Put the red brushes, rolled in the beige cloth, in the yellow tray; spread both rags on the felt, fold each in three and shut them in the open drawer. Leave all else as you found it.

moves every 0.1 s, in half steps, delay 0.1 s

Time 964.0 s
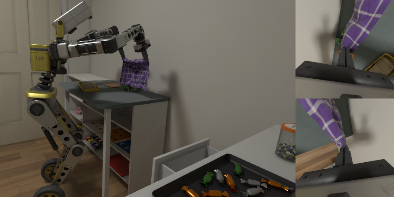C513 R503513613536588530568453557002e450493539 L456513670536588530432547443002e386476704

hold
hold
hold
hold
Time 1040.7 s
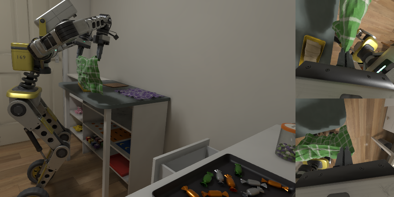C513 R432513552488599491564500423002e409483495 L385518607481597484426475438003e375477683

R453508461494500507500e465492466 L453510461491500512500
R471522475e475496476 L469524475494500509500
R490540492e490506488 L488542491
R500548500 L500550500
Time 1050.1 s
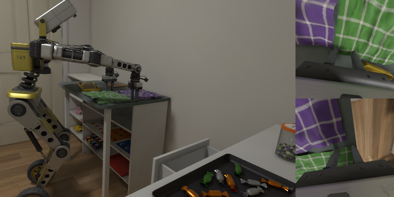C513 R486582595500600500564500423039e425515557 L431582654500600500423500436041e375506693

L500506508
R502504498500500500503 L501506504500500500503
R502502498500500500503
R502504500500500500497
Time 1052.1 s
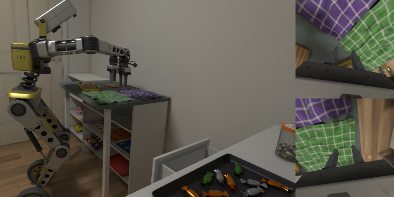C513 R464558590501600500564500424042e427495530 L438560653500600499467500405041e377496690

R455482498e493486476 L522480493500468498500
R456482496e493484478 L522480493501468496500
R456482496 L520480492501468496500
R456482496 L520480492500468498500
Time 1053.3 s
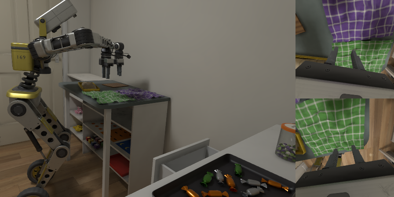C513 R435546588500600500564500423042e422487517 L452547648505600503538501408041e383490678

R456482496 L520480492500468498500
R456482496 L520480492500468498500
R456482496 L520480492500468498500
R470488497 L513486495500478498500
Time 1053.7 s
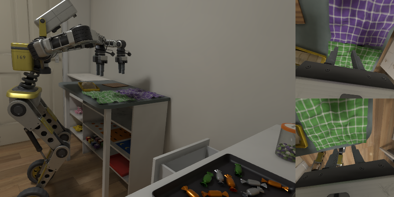C513 R426542587500600500564500424042e421484516 L456543646506600505559500419041e386489672

R486496499 L507494497
R498500502
hold
R500500500500500500507
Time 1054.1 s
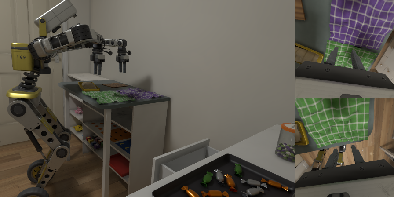C513 R423541587500600500564500424042e420483515 L458541646506600505564500424041e387488669

R489520512
R473548531500500500509
R460568542
R458570544500500500509e519518553
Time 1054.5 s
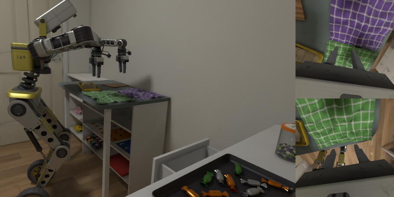C513 R420546590500600500564500423058e422484518 L457541646506600505564500423041e387488669

R458568542e517518555
R460568542502500500509e516526559
R460570542e513528560
R460568542
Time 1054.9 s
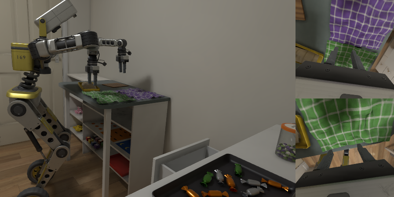C513 R410562600500600500564500423076e426489531 L458541646506600505564500423041e387488669

R466558535
R476546525500500500504
R484538519
R486536517
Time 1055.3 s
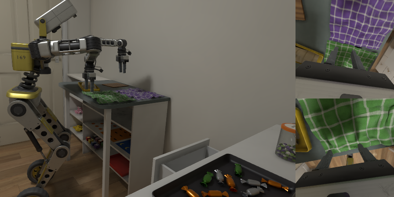C513 R404574607500600500564500423080e427495542 L457541646506600505564500423041e387489669

R491536512
R497532505
R500520500
hold
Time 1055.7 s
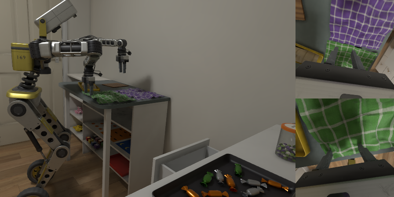C513 R402581609500600500564500423080e427500547 L458541646506600505564500423041e387489669

R500502500
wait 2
R500500500
R500502500
R500504500
R500504500
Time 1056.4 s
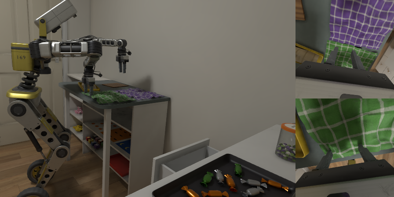C513 R402582609500600500564500423080e427501547 L457541646506600505564500423041e387489669

R496504499
R492504500
R488504499
R486504499
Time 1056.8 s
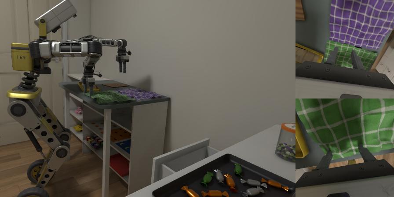C513 R402582609500600500564500423080e427501547 L457541646506600505564500423041e387489669

R484504499
R484504500
R484502500
R484504499
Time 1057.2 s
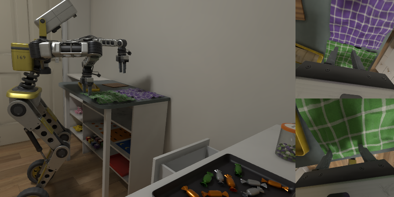C513 R399582609500600500564500423080e427501548 L457541646506600505564500423041e387489669

R488504499
R492504498
hold
hold
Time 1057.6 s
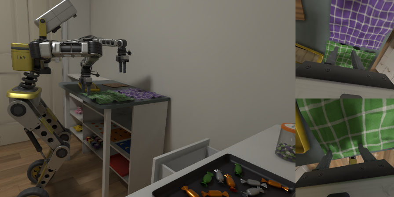C513 R397582609500600500564500423080e427501549 L457541646506600505564500423041e387489669

R497486497500500502500 L492510490e500494502
R497468495500500502490 L486524480500500502500
R511452488497500503490 L483536476497500503500
R523446480495500505482 L482544478497500505500
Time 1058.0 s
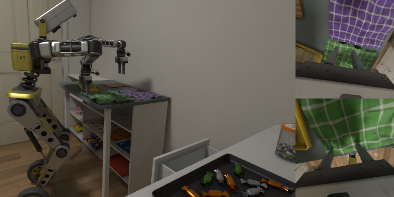C513 R397578608499600500564500423070e427499548 L456545643505600505564500423041e386488669

R530442476497500505500 L482546478497500505500
R530442476497500505482 L483546476495500505500
R530442476495500505500 L483546476495500505500
R528446477 L484544478
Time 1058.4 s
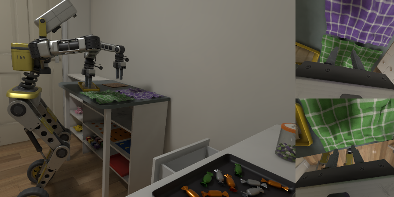C513 R403566603495600497564501423040e427494539 L452555638502600502564500423041e387493670

R518466485498500502500 L491528486498500502500
Re497488495 L495510493
hold
hold
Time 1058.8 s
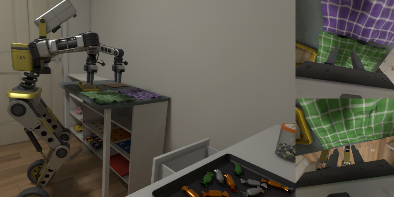C513 R406560601494600496564500423040e426490535 L450559635501600500564500423041e388496671

hold
L499500504 B501500499
R498500502500498500500 L499500504500498500500 B501500497
L497500503 B501500496
R496500501 L493500503e497488503 B502500494
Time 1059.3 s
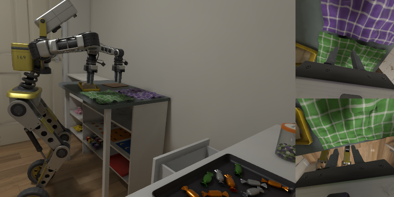C513 R406560601494600496564500423040e426490535 L451559635500600500564500423041e388496671

R493500503500498500500 L492500507500498500500e496490507 B503500492
R494500507 L492500508 B503500490
R492500507500498500500 L490502510500498500500 B503500488
R490500508500496500500 L487500513500496500500 B503500487
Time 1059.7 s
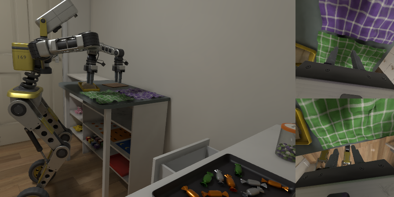C513 R407560600494600496563500422040e426489534 L451560634500600500563500423041e390494672

R490500510500496500500 L484500517 B504500485
R489500512500494500500 L483500521500496502500 B505500484
R489500514500494500500 L481500520500494500500 B505500482
R489500514500494500500 L480500524500492500500 B505500481
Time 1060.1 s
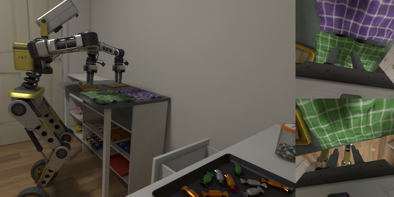C513 R406560599494600496563500422040e425489533 L452559633500600500562500422041e393493674

R486500515500494500500 L478500526500492500500 B505500480
R486500517500492500500 L477500530500494500500 B506500479
R485502519500492500500 L477500532500492500500 B506500478
R484500519500492500500 L475500531500492500500 B507500477
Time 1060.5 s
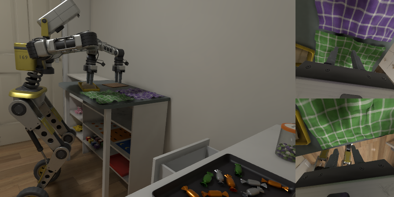C513 R407560598494600496562500421040e425489532 L452559632501600500561500421041e397492678

R483500521500492500500 L474500533500492500500e481490533 B507500477
R483500521500492500500 L474500535500492502500e479486532 B507499476
R483500521500490500500 L473500537500490502500e478490534 B506499476
R483500521500490500500 L471500537502490500500e478496536 B506500475
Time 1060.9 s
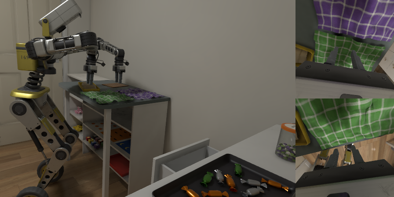C513 R407560598494600495561500421040e424490531 L452559631500600500561500421041e402490681

R482500525500490500500 L471498539502490500500e475498540 B507500475
R484500525500492502500 L471500539500490500500e473496541 B507500475
R485500523500492502500 L473500539500490500500 B507500476
R483500523500490500500 L473500539500492500500 B507500476
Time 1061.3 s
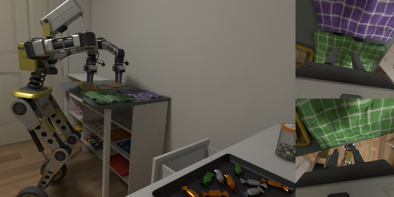C513 R407560598493600495561500420040e423490531 L452560630500600500561500421041e406489684

R482500525500490500500 L473500539500492500500 B507500476
R485500523502490500500 L473500537500490500500 B506500477
R485500523502490500500 L473500537500490502500 B506500478
R485500523500492500500 L473500537500490502500 B506500479
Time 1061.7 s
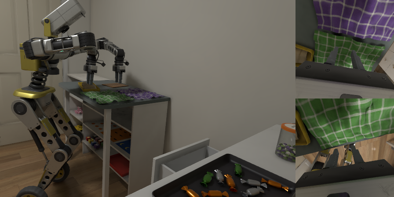C513 R407560598493600496561501421040e422490531 L452559631501600500561500421041e410489688

R485500521500492500500 L476500536500492500500 B506500479
R485500519500492500500 L477500532500492500500 B505500480
R486500517500492500500 L477500530500492500500 B505500482
R488500518500492500500 L479500530502492500500 B505500484
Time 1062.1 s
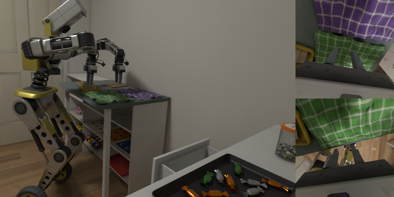C513 R406560598494600496561500421040e421491531 L452559631500600500561500421041e413490690

R490500518500492500500 L481500531502492500500 B504500485
R490500516500494500500 L484500527500494500500e479496520 B504499486
R491500514500494500500 L485500523500494500500 B503499487
R493500513500494500500 L485500521 B503500489
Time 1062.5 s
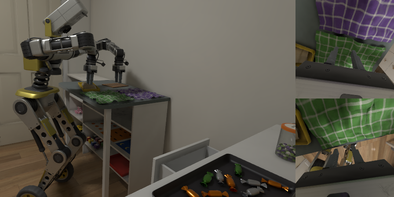C513 R406560599494600495562500421040e420491531 L452559632500600500562500421041e415490692

R493500513 L487500522500496500500 B503501491
R493500513500496500500 L489500520500496500500 B502500493
R496500509500496500500e498492508 L493500515500496500500 B501500495
R497500505 L492500508500496500500 B501500497
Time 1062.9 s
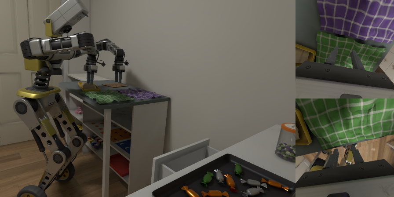C513 R406560600494600495563500422040e420491532 L451559633500600500562500422041e415491694

R499500506500498500500 L494500509
R501500504500498500500 L498500508500498500500
L499500504
L500500502
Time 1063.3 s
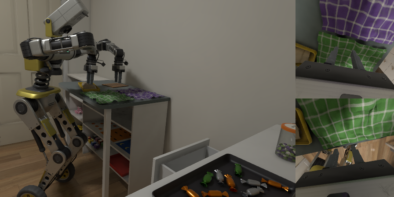C513 R406560600494600495563500423040e419490533 L451559635501600500563500423041e414492696

L500500502
hold
R500500502
hold
R500500500
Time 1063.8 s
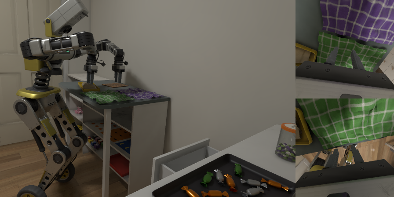C513 R406560601494600495563500423040e419490533 L451559635501600500564500423041e414492696

hold
R500502500 L500502500
R500530500503500497500 L500530502
R498564500506500493497 L497566505500500500497
R497584497506498493500 L496588507500498502500
R497586497506498493500 L496590507
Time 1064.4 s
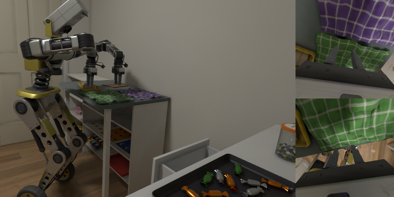C513 R406566601496600497563500423038e420493533 L450566635501600500564500423038e415494696

R498570500505500495500 L497570503
R498546500503500497500 L498546502e507510495
R500522500 L500522500
hold
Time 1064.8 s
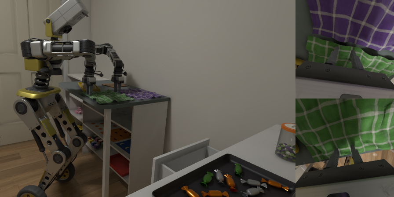C513 R406581600500600500564500423037e421500535 L450581636500600500564500423038e417499695

hold
R500500500 L500500500
hold
R500502500 L500502500
R500504500 L500502500
R500506500 L500504500
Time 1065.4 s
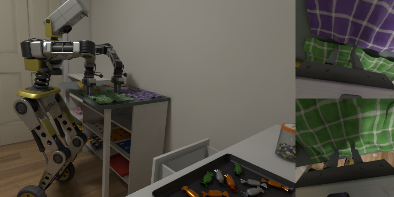C513 R406582600500600500564500423037e421501535 L450582636500600500564500423038e417499694

R500506500 L500504500
L500506500
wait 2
R500506500500500502490 L500506500500500500490
hold
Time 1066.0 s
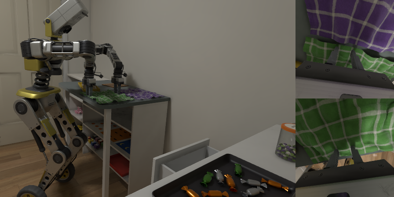C513 R406583600500600500564500423037e421501535 L450583636500600500564500423038e417500694

R500506500500500500500
L500504500
R500506500500500500490 L500504500500500502490
R500504500
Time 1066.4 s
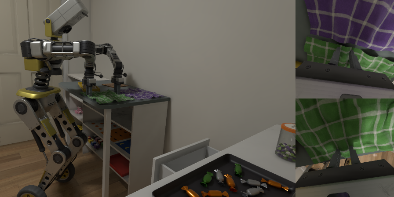C513 R406583600500600500564500423018e421501535 L450582636500600500564500423019e417500694

hold
hold
R500504498500500500491 L500506502500500500491
hold
L500504502
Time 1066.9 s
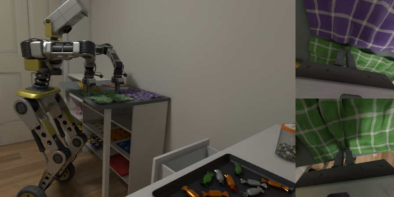C513 R406583600500600500564500423008e421501535 L450582636500600500564500423009e417500694

hold
R500506500500500500495 L500506502500500500495
L500506502500500500495
R500504500
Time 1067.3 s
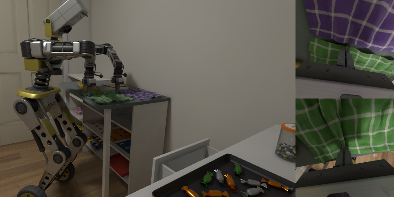C513 R406583600500600501564500423002e421501535 L450582636501600500564499423003e417500694

hold
hold
R500506500500500500490
R500504500
hold
hold
L500508502
hold
R500506500 L500506502
hold
hold
R500504500
L500508502
hold
hold
L500506502
hold
R500506500
hold
R500504500
L500508502
hold
hold
L500506502
R500506500
hold
R500504500
L500508502
hold
hold
L500506502
R500506500
hold
L500508502
R500504500
hold
L500506502
hold
hold
R500506500
L500508502
R500504500
hold
L500506502
hold
R500506500
hold
R500504500 L500508502
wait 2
R501490496500500502500 L502494500
R504476493 L505480497502500502500
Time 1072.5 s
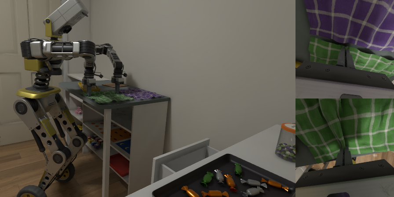C513 R406583600501600501564500423002e421501535 L450582636501600500564499423003e417500695

R504466491 L507468495
R505466489 L508464493
R510464482500500502500 L511462486502500502500
R516462475502500502500 L517462477
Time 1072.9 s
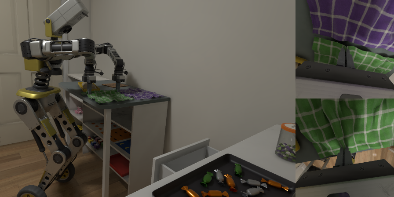C513 R407576598500600501564501423002e421498531 L451577635500600500564501423003e417498694

R519460471503500503500 L521460472503500503500
R518462473503500505500 L520462474503500503500
R521470472503500505500 L521470472505500503500
R521480470503500503500 L523480470505500503500
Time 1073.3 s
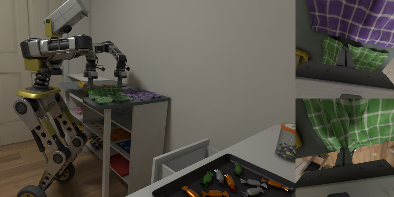C513 R410568593497600502564504423002e420495522 L455568630497600503564504423003e421494689

R521484468505500503500 L523484468505500505500e526482459
R523484470505500505500 L523484470
R523484470505500505500 L523484470503500503500
R523486470 L523486470505500503500
